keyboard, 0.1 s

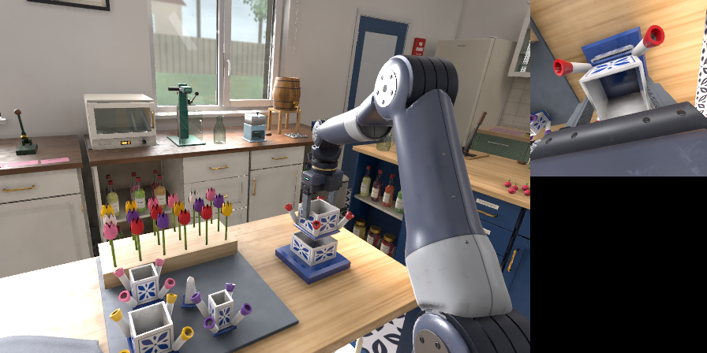R 173 383 803, 0 100 0, 85 0 53, 82. Base. Camera 553, 2 34 94, 100 -5 0

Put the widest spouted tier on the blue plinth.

> w1 x12
